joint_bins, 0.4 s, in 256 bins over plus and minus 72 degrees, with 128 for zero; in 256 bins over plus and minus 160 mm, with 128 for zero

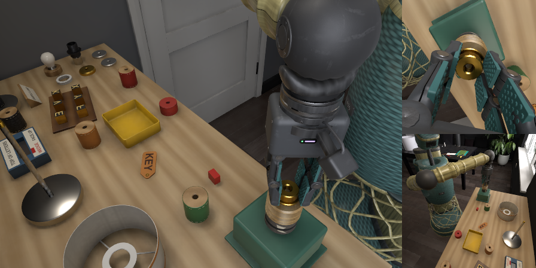R joints 118 -12 98 91 118 91 12, 419 391 192, 0 0 -100, 100 5 0, 29. Torso joints 404. Camera 495 660 547, 12 -71 -69, -99 -12 -6

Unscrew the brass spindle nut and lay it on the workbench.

118 126 136 128 119 137 50 0 128
